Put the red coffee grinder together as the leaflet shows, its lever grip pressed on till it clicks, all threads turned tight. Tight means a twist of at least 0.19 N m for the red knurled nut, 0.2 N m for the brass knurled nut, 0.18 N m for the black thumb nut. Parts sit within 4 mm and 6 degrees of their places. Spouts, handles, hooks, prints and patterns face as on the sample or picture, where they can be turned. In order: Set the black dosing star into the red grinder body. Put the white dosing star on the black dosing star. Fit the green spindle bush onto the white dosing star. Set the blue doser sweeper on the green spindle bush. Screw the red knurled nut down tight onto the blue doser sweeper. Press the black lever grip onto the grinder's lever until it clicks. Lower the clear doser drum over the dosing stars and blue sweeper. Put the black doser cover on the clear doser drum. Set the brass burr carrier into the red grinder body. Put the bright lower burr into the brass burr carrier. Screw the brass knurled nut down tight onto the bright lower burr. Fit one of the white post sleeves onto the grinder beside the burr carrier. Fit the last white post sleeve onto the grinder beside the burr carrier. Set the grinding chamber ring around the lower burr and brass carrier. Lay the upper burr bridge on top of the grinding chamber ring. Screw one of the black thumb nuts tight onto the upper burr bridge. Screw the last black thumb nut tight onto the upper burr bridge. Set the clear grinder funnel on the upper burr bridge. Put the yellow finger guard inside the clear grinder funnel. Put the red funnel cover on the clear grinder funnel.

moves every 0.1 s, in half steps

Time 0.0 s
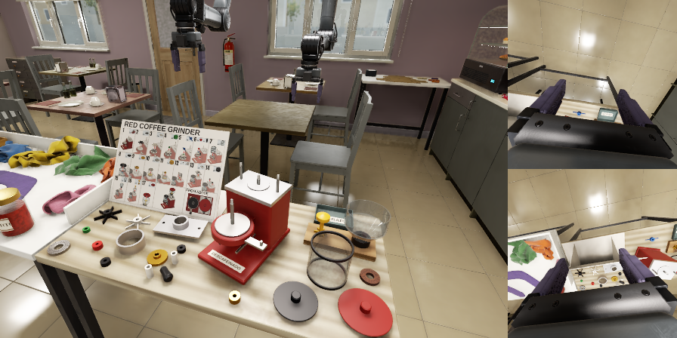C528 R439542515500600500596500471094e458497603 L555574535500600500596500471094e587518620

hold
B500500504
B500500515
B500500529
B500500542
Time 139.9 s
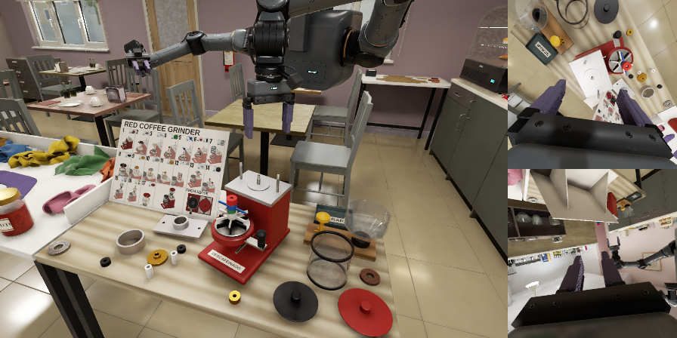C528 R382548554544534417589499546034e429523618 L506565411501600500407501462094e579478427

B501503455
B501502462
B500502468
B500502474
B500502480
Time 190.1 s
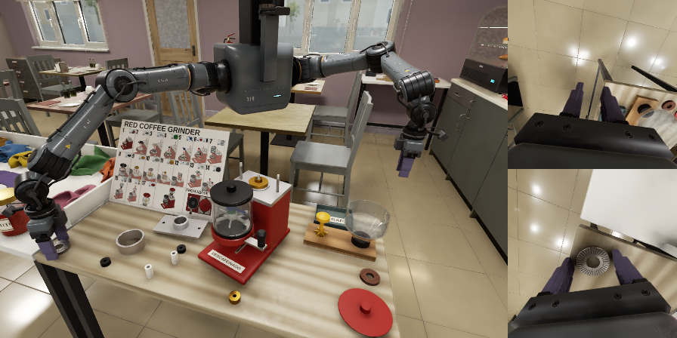C528 R353654400500600500477500597072e396545457 L628615452500600500472500404034e621529524

hold
hold
hold
hold
hold
hold
R500500500500500500493
R500500500500500500504
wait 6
R500498500 L500498500
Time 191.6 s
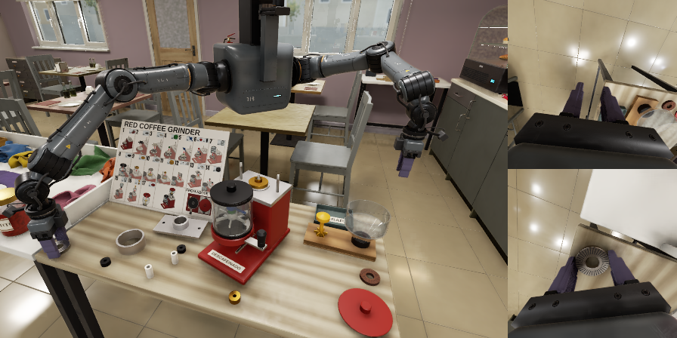C528 R353655400500600500476500597057e396545457 L628615452500600500472500404034e621529524

R500490500e500490500 L500490500e500490500
R500478500e502478499 L499478498e500478500
R501466497e502466499 L501466497e500466500
R499456498e500458500 L501458497e500458500
R500448500e498450501 L500450500e498452501
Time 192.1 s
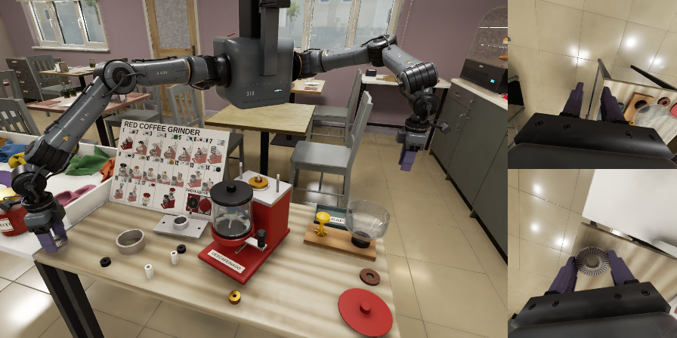C528 R353647400500600500476500597057e396537457 L628608452500600500472500404034e620522524

R500444500e499446503 L498448501e498452501
R500450500e500454500 L498454501e500458500
R500456500e500460500 L499458498e500460500
R498464501e500464500 L502464499e500462500
R498462501e500462500 L500462500e500460500
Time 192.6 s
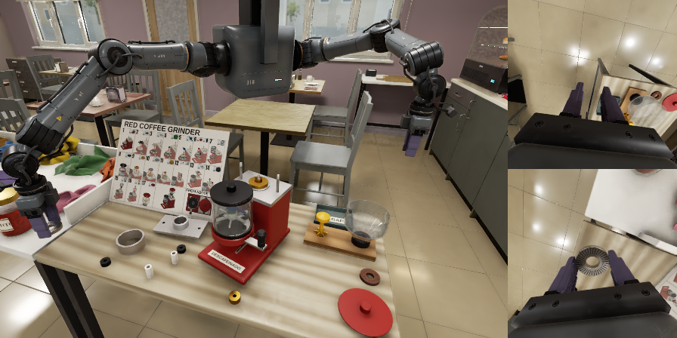C528 R353635400500600500476500597057e396525457 L628596452500600500472500404034e620509524

R500458500e500458500 L500460500e500460500
R501456497e500458500 L499458498e500460500
R499458498e502460499 L500460500e500460500
R498462501e500462500 L500464500e500462500
R500462500e500462500 L500464500e500462500
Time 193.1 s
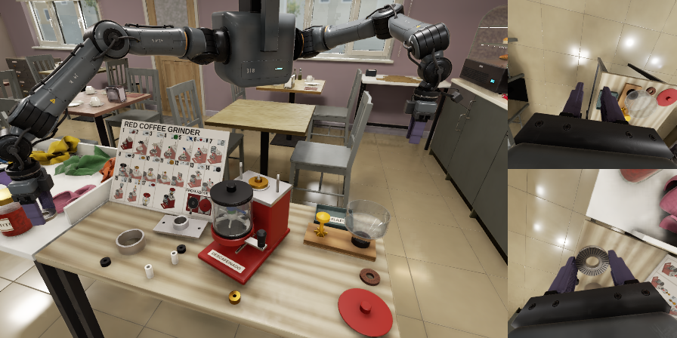C528 R353623400500600500476500597057e396513457 L628584452500600500472500404034e620498524

R500462500e500462500 L500462500e500462500
R500462500e500464500 L500462500e500462500
R500462500e500464500 L500464500e500464500
R500464500e502464499 L499466498e500466500
R500464500e502466499 L499466498e500466500
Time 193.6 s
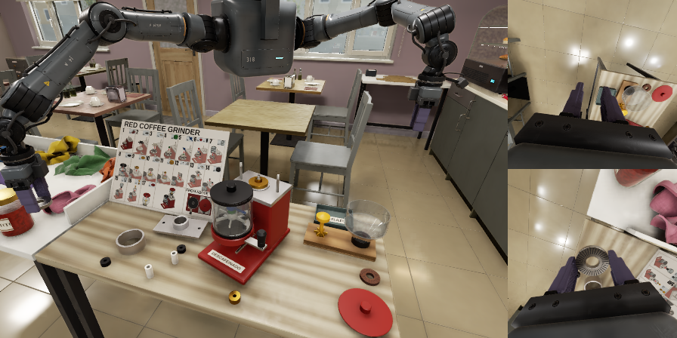C528 R353613400500600500476500597057e396503457 L628574452500600500472500404034e620488524

R500466500e500468500 L500466500e500466500
R500474500e500474500 L500474500e503470501
R500484500e501484497 L500484500e502478499
hold
hold
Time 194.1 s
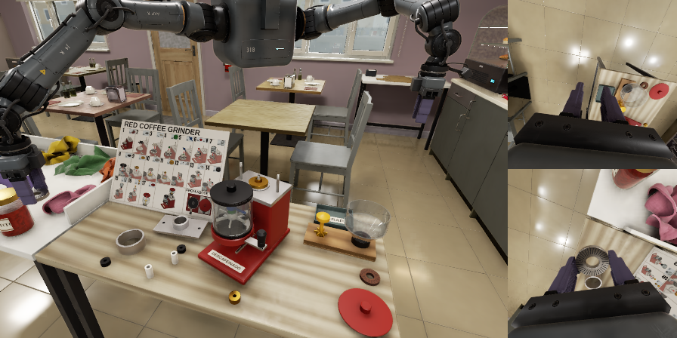C528 R353607400500600500476500597057e396497457 L628568452500600500472500404034e620481524

L498500501
hold
hold
hold
R497496499500502500500
R493492500500504500500
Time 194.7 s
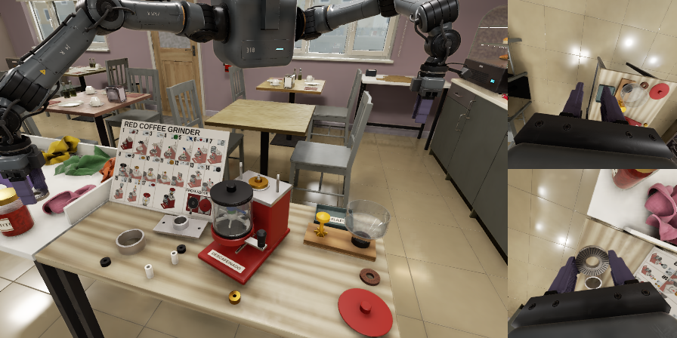C528 R353607400500600500476500597057e396497457 L628568452500600500472500404034e620481524

R488486500500504500500
R484482501500506500500
R479480504500508500500
R476480508500510500500
R475478509500512500500
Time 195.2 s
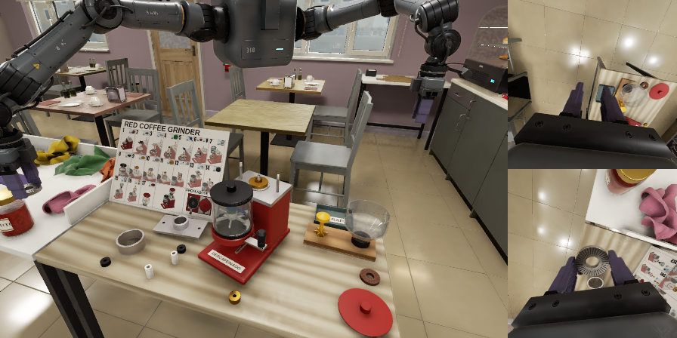C528 R348603401500600500483500599057e394496459 L628568452500600500472500404034e620481524

R474480514500512500500
R475482516500514500500
R477488519500514500500
R479492523500514500500
R484496524500514500500
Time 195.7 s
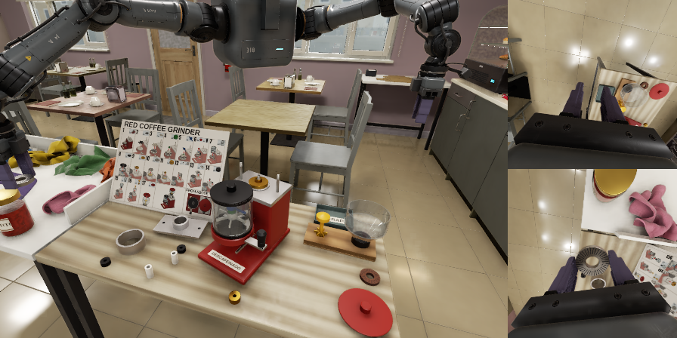C528 R341599406500600500496500600057e390494462 L628568452500600500472500404034e620481524

R490502525500514500500e485504517
R494506525500514500500e481508522
R499510524500512500500e482506521
R502512522501510502500e483504518
R507514519501508502500e486510518
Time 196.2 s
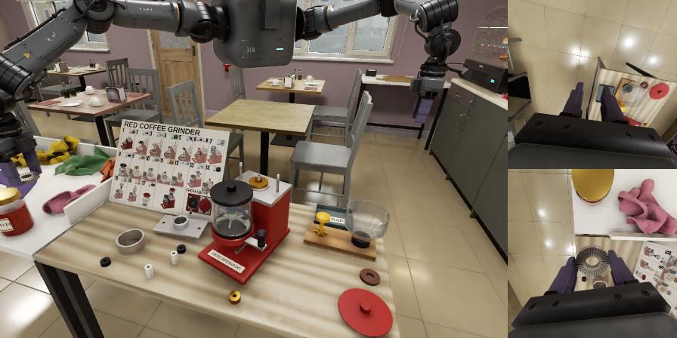C528 R340601413500600500508500600057e385495468 L628568452500600500472500404034e620481524

R511516517502508499500e486514516
R510516515502506499500e486516516
R509510511500504500500e485516517
R510510508
R508506505500502500500
